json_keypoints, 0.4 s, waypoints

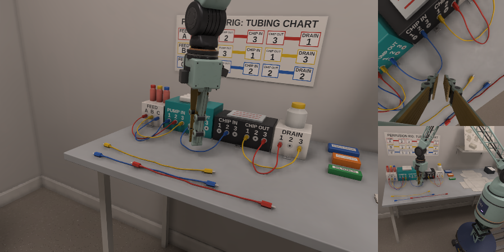R 656 -403 65, 2 -2 -100, -68 73 -3, 19. Base. Camera 358 259 343, 42 -85 -32, -89 -46 6
{"arm": {"points": [653.5, -400.6, 184.9, 669.6, -417.3, 65.5, 642.8, -388.3, 64.4]}, "base": [0.0, 0.0, 0.000]}

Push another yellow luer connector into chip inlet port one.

{"arm": {"points": [569.6, -320.9, 172.4, 575.9, -339.4, 52.4, 563.1, -302.1, 52.5]}}
